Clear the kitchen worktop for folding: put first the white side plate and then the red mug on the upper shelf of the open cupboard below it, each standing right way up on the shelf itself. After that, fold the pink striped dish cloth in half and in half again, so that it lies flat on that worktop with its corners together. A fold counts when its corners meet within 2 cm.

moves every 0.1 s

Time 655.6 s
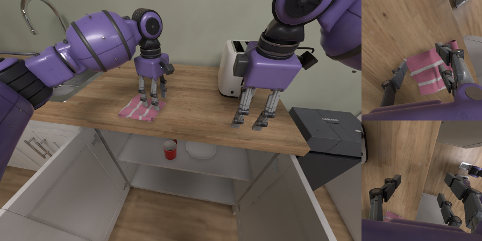C544 R545564328503598517483518403095e615523278 L476582369501600500448500415073e413540317

L491495510500517501500
L492496510500517500500
L492498510501518500500e499494500
L491498510501518500500
L491498510500518500500
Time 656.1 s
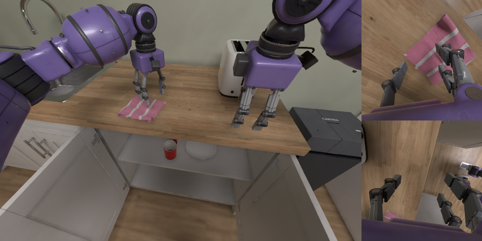C544 R545563328503598517483518403095e615523278 L471579374500600500422500438073e413537317

L492498510500518500500
L492499510500518500500
L491500510500518500500
L491500510500518500500
L491500510501517500500
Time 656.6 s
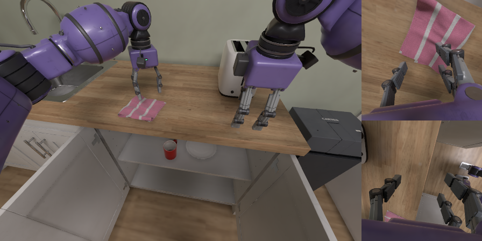C544 R545563328503598517483518403095e615523278 L467579379500600499406500465073e414536317

L491501510501517500500
L491502510500518500500
L492502510500518500500
L492503510501517501500
L493503508501515501500
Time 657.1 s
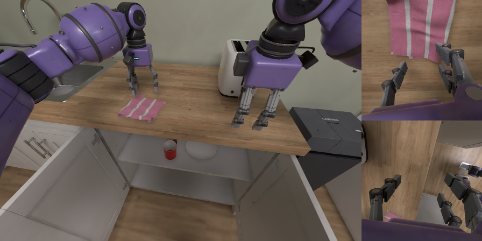C544 R545563328503598517483518403095e615523278 L462580386500600500400500502073e415536318

L494503506500512500500
L496503505500509500500
L498502503500505500500
hold
hold
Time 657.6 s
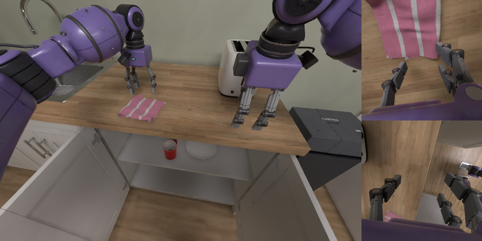C544 R545563328503598517483518403095e615523278 L460581388500600500401500517073e416537318

L502509501501500500497e499500500
L504518501501500501500
L504520500
L502518500
L500512500
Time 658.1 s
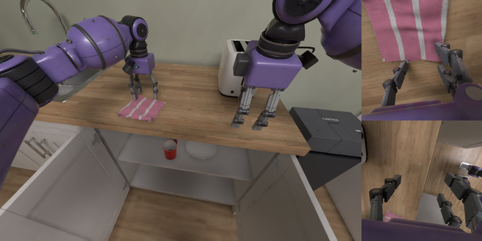C544 R545563328503598517483518403095e615523278 L461589388499600500401499517070e416539318

L500507500
L500505500
L500506500500500499506
hold
hold
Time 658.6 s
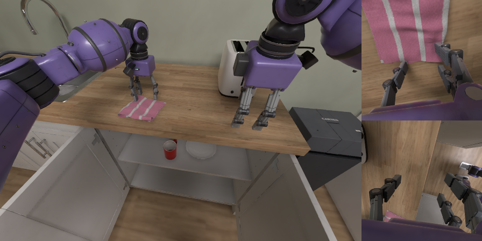C544 R545563328503598517483518403095e615523278 L461590388499600501401499517073e416540318

hold
L500504500500500499505
L501504500
L502503500500501499505
L504504499
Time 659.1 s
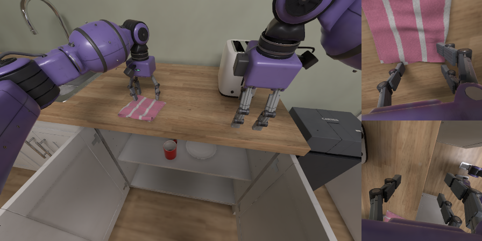C544 R545563328503598517483518403095e615523278 L462591388499600501402499517088e416540318

L503503499500501499505
L504503498
L504503499
L504504499500501499500
L504504499
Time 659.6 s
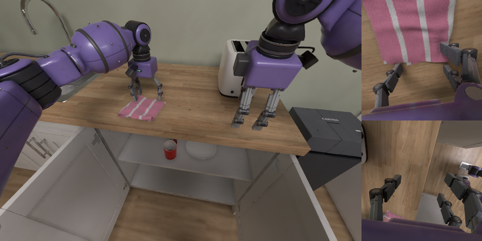C544 R545563328503598517483518403095e615523278 L463591388499600501402499518094e416541319

hold
hold
hold
L501499499500500499490
L501493500500500499490
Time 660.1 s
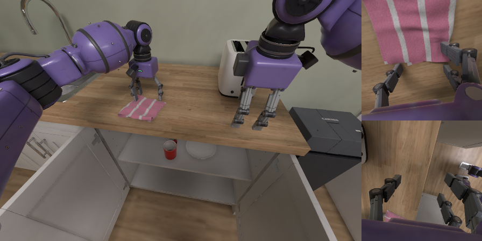C544 R545563328503598517483518403095e615523278 L464591387498600501402498519094e417541319

L498490501501500500490
L495489502502500501500
L493493502501500502475
L493499502
L495505501
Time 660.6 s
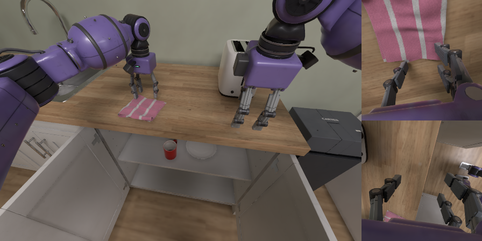C544 R545563328503598517483518403095e615523278 L462587388497600503402496519069e416539318

L498505500
L500502500
hold
hold
L499501500
L499503500
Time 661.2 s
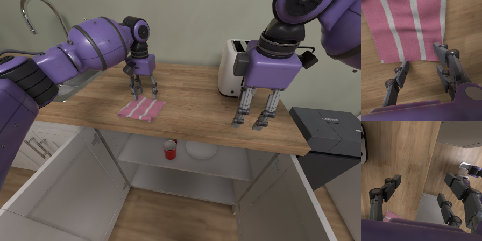C544 R545563328503598517483518403095e615523278 L461589388497600502402496519064e415539318

L499505500
L500505500
L500504500
L500505501500500500505
hold
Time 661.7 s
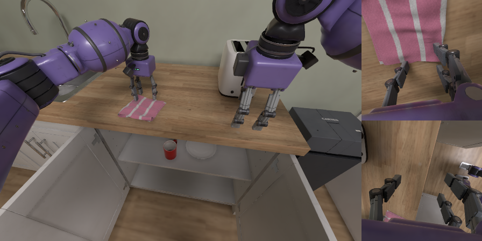C544 R545563328503598517483518403095e615523278 L461590388496600503402496519064e415540318

L500504500
hold
hold
hold
L499504501501500500505
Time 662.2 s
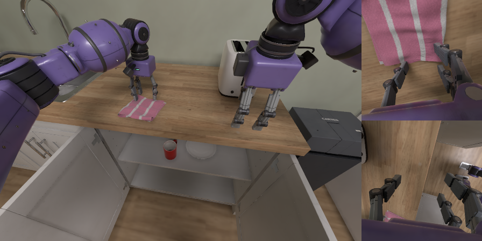C544 R545563328503598517483518403095e615523278 L461590388497600502402496519069e415540318

L498504501
L497503501500500500504
L496504501
L496503501500500500505
L495503501500501500500
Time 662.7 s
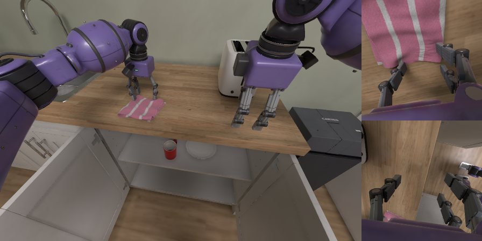C544 R545563328503598517483518403095e615523278 L460590389497600503402496519081e414540318

L496503501500501500504
L496503501500500500500
L497503501
L496503501
L496503501
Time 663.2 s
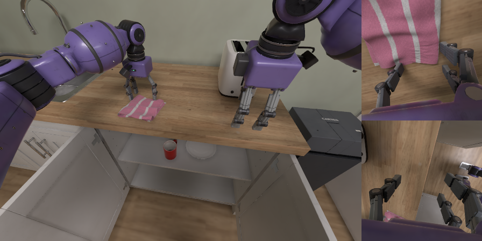C544 R545563328503598517483518403095e615523278 L458591389498600503402497520090e413541317

hold
L499503500
hold
hold
R492500505499500500461 L499497500498500499500
R484501510 L499490500497501498500
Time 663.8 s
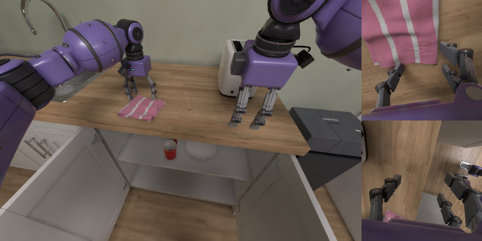C544 R543563328503599517483517403095e613523280 L457590389499600502402499520089e413540317

R476502515498501500500 L496480501498510499500
R472503517498501501500 L492473500500521500500
R468504519498501501500 L485474500500531500500
R466505520498501500500 L480480500500539500500
R465506522497501500500 L476487501500544500500e490489495
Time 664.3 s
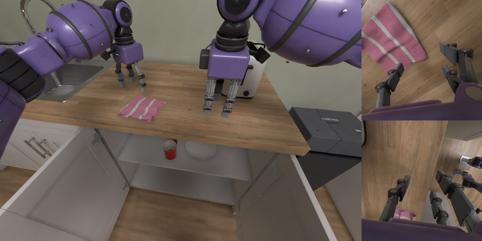C544 R525565339503599511481511402056e598525293 L449578389501600500427500568089e412535316

R466507522497501501500 L475492501500548501500e490490495
R467508522498501501500e466502519 L476494501500550500500
R467509522499501501500e467500516 L478497500500550500500
R466509521498502501500 L479499501500549500500
R466510521498501501500 L480500501500549501500
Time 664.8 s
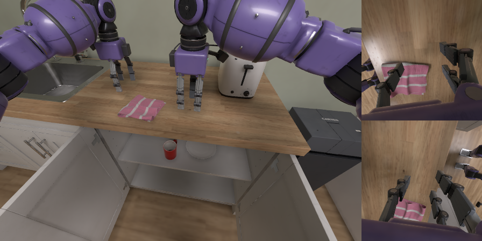C544 R507570351502600505478505403056e578526304 L437575390500600500513500599089e407532313

R467511522498501501500 L483500501500550500500
R467512521498501501500 L486500500500550500500
R467513521499501501500 L489500500500549500500
R468514520500501501500 L491500500500549500500
R471513518500501501500 L492500500500548500500e497495498
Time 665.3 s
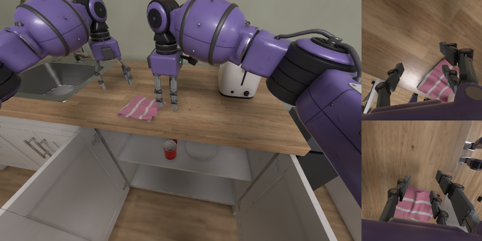C544 R488577363501600501476501403056e555529310 L430575390500600500589500546089e404532312

R475512515 L494500500501545500500
R481511511500500501500 L498500500501542500500
R487509508 L500500500500537501500
R494505505 L500500501500528501500
L500500500500519500500
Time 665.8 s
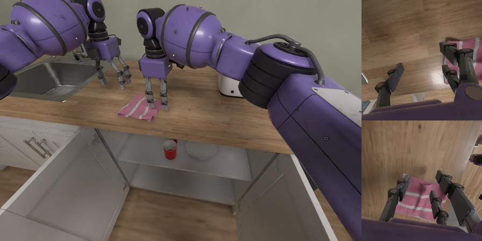C544 R481582367500600500476500403056e542531310 L428575390500600500598500480089e403531311

L500500499500510500500
hold
hold
R499510501499499498500
R499518502497498496500
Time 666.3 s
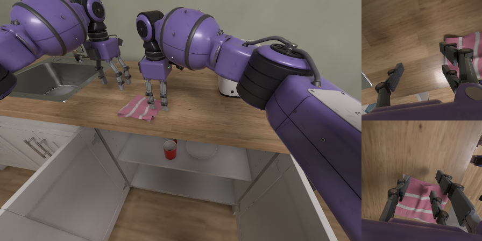C544 R480585367502600499477499403056e541532310 L428575390500600500597500475089e403531311

R499518502497499497500 L500500501
R500513501498500499500
R501509500498500499500
R500505500499500498506
R500504500
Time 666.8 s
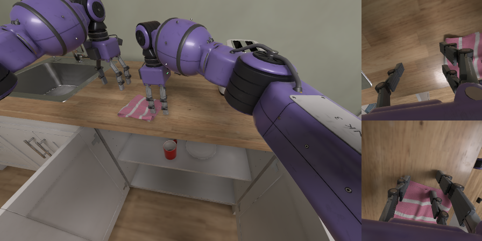C544 R480589368505600495478497403056e535534310 L429575390500600500597500475089e403531311

R500504500
hold
hold
hold
R500503500499500500507
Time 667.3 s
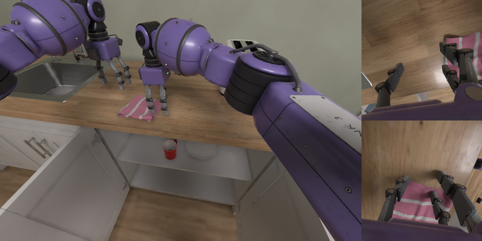C544 R480589368505600495478497403064e535534310 L429575390500600500597500475089e403531311

R500503499e500498500
R499503497500500499507
R499503496
R500503496501500500507
R500503496
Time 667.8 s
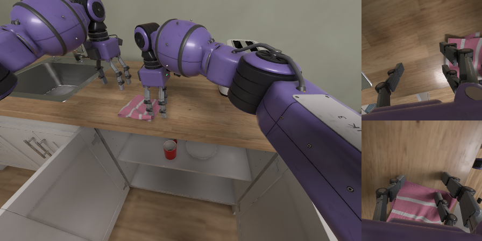C544 R480590366505600496478497403082e537534310 L429575390500600500597500475089e403531311

R500502496500500499505
R499503496 L500500500
R499503496
R500503496
R500503497
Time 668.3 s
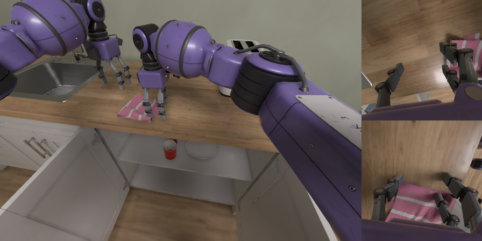C544 R480590364506600496477498403088e538535310 L429575390500600500597500475089e403531311

R500503498
hold
R500503499
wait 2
R500495499
R501487499
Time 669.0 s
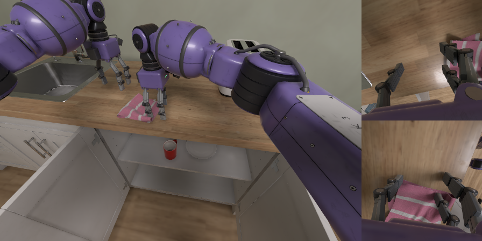C544 R480590364506600496478498403087e538534310 L429575390500600500597500475089e403531311

R504478498500500501500
R510474496501500502500
R521473490
R532474485501500501500e544488498 L502500500500500500486
R538479482501500502500e552491495 L508500499
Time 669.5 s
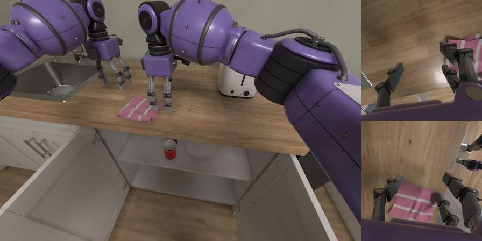C544 R488576360504600498478499403088e552529310 L429575390500600500597500475089e403531311

R542484479e554493491 L516500497500500500472
R544489477500500501500e553489488 L525501496
R544491477500500501500e552488484 L530501495500500500461
R544493477499500501500e548492482 L535501494
R544495477499500501500 L538502494500500500490
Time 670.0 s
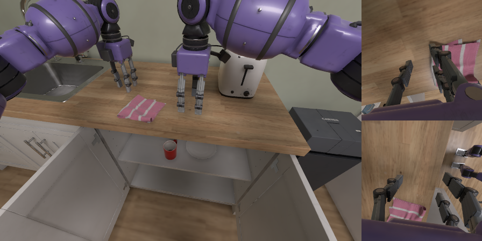C544 R510570349502600501478501403088e581524302 L441576388500600500597500475046e407532313

R541497478 L540505495
R536499480 L540505495
R528499484499500500500 L539507494
R521500488 L537508494
R511500494 L534510495e515502507
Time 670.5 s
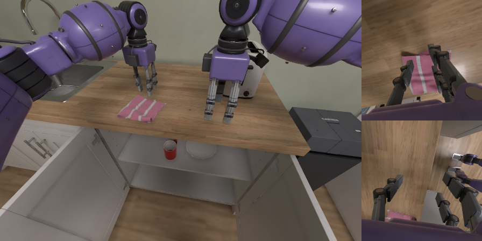C544 R530569338500600501478501403088e599524293 L465579384499600500597501475041e416535318

L529510497
R500500500500500500500 L521509497
L515507498
L508504498
hold
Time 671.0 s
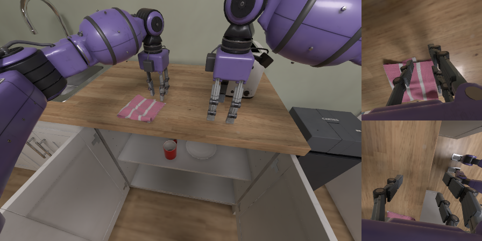C544 R531568337500600501478501402088e600524292 L476583383499600500597501475041e421536320

hold
hold
hold
L500506499502503496504
L500512498504505492500
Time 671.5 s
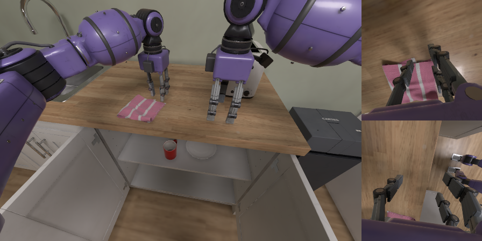C544 R531569337500600500478501402088e600524292 L476584383502600501596498473041e419537320

L499514498504503493500
L499512499503501495500
L500509500
L500506500501500498500
hold
